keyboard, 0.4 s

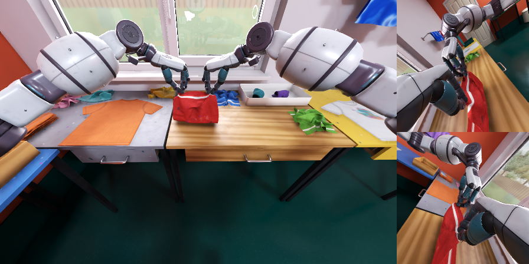R 55 259 575, -18 97 13, -93 -21 31, 0, tips 21 48 154, 30 63 155, 6 61 155. L -78 258 575, 18 98 13, -95 20 -23, 0, tips 15 -50 151, 27 -60 154, 5 -61 154. Base. Head 0 42. Camera 1221, 0 67 74, 100 0 0

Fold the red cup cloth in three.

R> f29 s30 L> f29 s30
